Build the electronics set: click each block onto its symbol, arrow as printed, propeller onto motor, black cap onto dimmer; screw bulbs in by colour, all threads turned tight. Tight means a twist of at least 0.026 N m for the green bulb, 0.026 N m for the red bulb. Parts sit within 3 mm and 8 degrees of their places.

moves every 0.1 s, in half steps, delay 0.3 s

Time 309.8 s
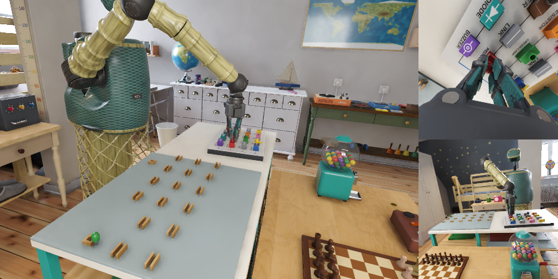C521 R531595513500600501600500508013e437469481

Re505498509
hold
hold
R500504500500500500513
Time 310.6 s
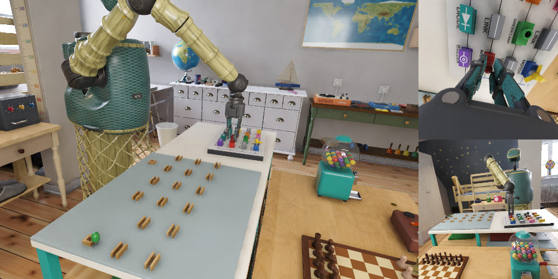C521 R531596513499600500595501468025e439464490

R501500502502406499500e491536446
R501500502502400499500e491542444
R500500500500398500500
R500500500500398500500e494542454
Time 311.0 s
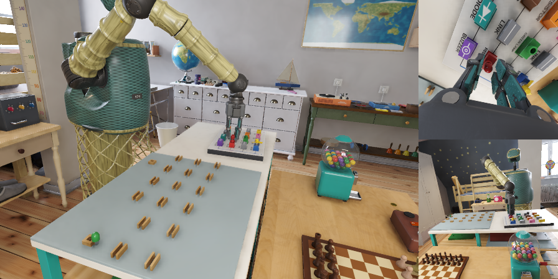C521 R531595513499600501599501513026e438467483

R500500500500398500500
R500502500500398500500e493542458
R500500500500398500500
R501500502502398499500e495542464
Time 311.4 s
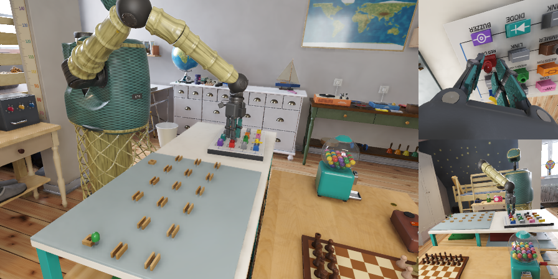C521 R531595513499600501554500584026e436478470

R501500502502398499500e494542466
R500502500500398500500e495540472
R500500500500396500500
R501500502500396500500e497534478
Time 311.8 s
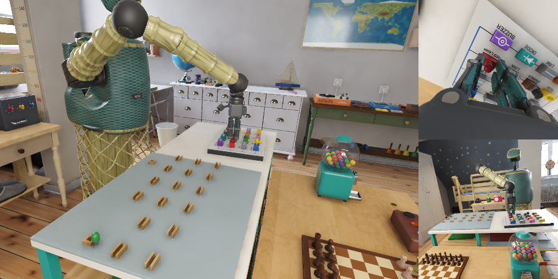C521 R531595513499600501490499599026e435485464

R499500503500398500500
R500500500501398497500e495534478
R500500500502398499500e495536478
R498500501500398500500e496534482
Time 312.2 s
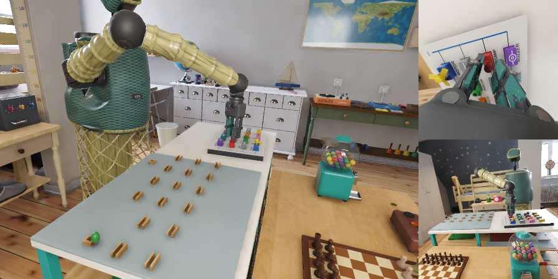C521 R531595513499600501423499564026e434493459

R501500502500396500500
R501500502500396500500e498528488
R501500502500398500500
R497502499502398499500e495528485
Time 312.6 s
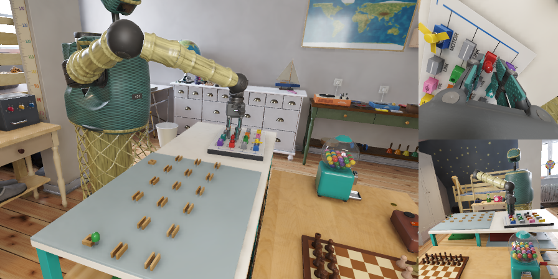C521 R531595513499600501400499492026e433500454

R497500499502398499500e495530485
R500502500499398498500
R503500501499400498500e500522494
R501500502500414500500
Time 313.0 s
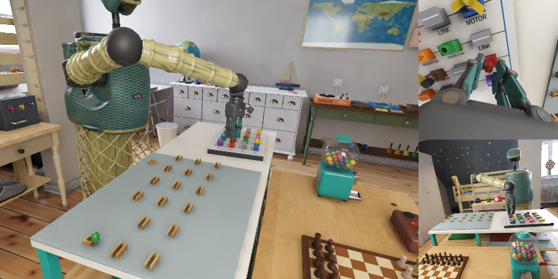C521 R531595513499600501434500425026e433506452

R497500499500434500483e498518492
R499498498500464500500
R500500500500488500500
hold
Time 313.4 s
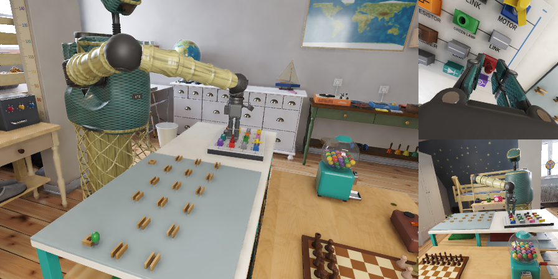C521 R531595513499600501497501400026e432510450

hold
hold
R501502502500526500500
R501502502500554500500
R501504502500578500500e502486506
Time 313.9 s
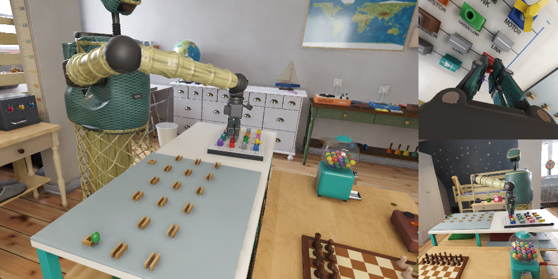C521 R531595513499600501507501400013e432512450

R501506502500594500500e501490504
R501506502500602500500
R501508502500602500500e502484508
R501508502500602500500e502486508
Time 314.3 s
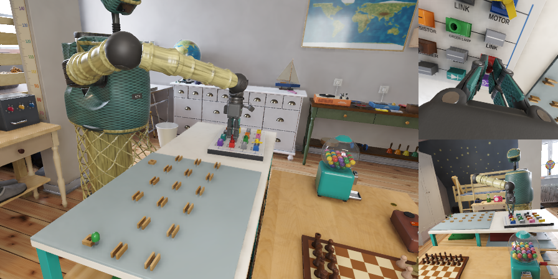C521 R531595513499600500463500407013e432509451

R501508502500604500500e501478510
R501508502500604500500e504474513
R501508502500606500500e504476513
R501508502500608500500e505474515
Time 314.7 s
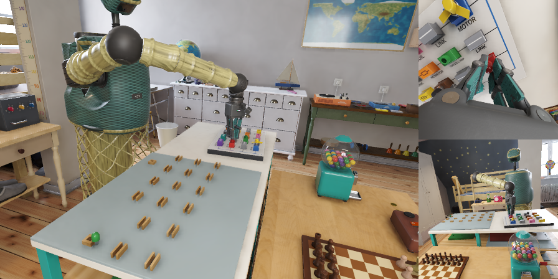C521 R531595513499600501409499458014e433505452

R501508502500606500500e505472517
R501508502500606500500e506470519
R503508501500608500500e507470521
R503506501500606500500e508468525
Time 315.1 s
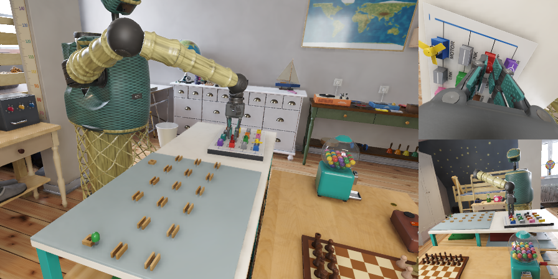C521 R531596513499600501406499533014e433499455

R503506501500608500500
R500506500500608500500e506466525
R503506501500606500500
R500506500500608500500e508466531
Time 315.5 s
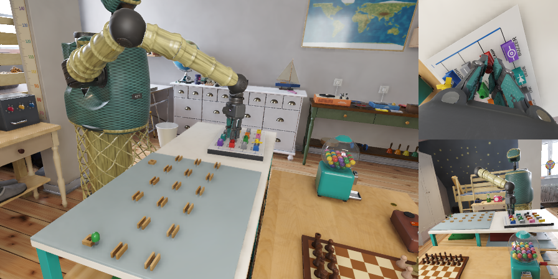C521 R531596513499600501455499589014e434492459

R500504500500608500500
R500504500498608501500e508462537
R500504500498606501500
R500504500500606500500e510460545
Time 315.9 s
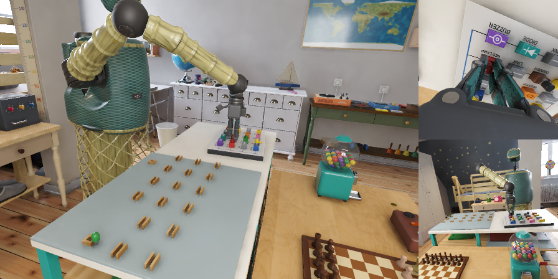C521 R531596513499600501531499595014e435484465

R500504500500606500500
R500504500498606501500e510460551
R500502500498604501500
R500502500500590500500
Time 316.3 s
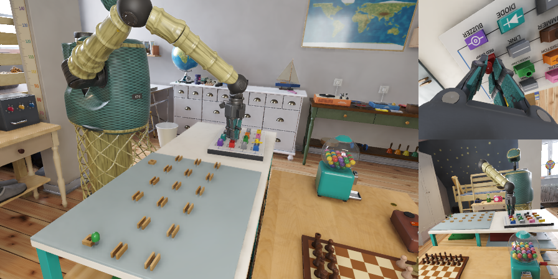C521 R531596513499600501588500547014e436475473

R500502500500570500500e508476539
R500502500498542501500
hold
R501502502
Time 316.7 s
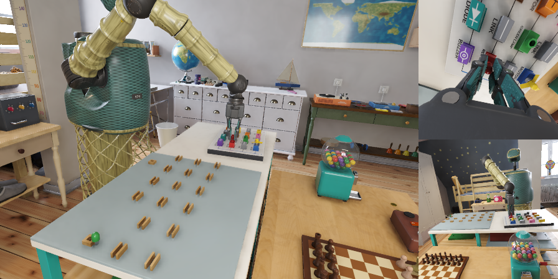C521 R531596513500600501598501480014e438467484

hold
R501502502500502500514
hold
hold
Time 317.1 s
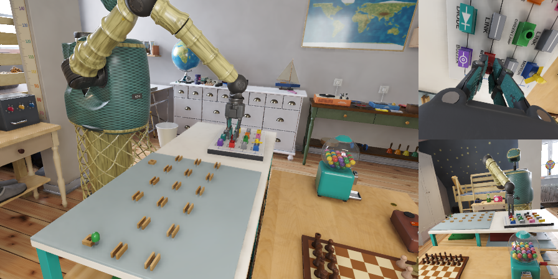C521 R531596513499600501595501469013e439465487

R500500500
hold
hold
hold
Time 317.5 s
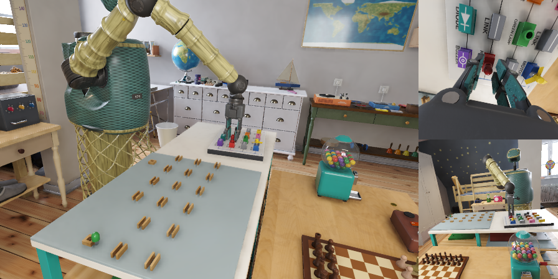C521 R531597513499600501595501468027e439465487

R500482500
R496464493500498500500
R478458465500494500500e463480470
R460464433501490502511e447482445
R451478411501482502500e439488433
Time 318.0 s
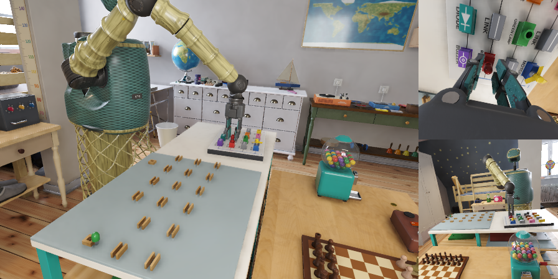C521 R531594513499600501595501468027e437463487

R445490404500472500500e437498426
R443498405500464500500e433506422
R444500402500458500500e431512421
R443500400500456500500e430518424
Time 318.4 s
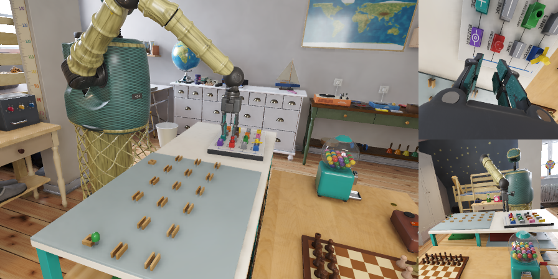C521 R522588498499600501598501479038e424461474

R441500401498454501500e426520427
R442498403498454501500e428522431
R444500402499454503500e426524433
R444500402499454503500e426528438
